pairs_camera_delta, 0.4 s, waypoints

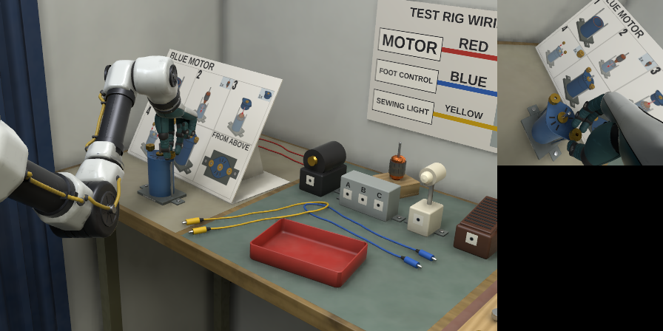R -171 -32 1396, -2 93 38, 24 -36 90, 19, tips 16 29 124, 24 63 125, 6 63 125, -10 41 57, -22 41 52. Base. Camera 1477, 2 -93 -38

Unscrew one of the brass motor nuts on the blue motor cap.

position x=+0 y=+0 z=+1 rotation rx=-1.1 ry=+51.8 rz=+21.1 grip=+3 thumb thumb_x=-1 thumb_y=-1 thumb_z=+0 index index_x=+0 index_y=+2 index_z=+0 middle middle_x=+0 middle_y=+2 middle_z=+0 ring ring_x=+0 ring_y=-2 ring_z=+4 little little_x=+1 little_y=-1 little_z=+5 | base forward=+0 left=+0 turn_left=+0.0
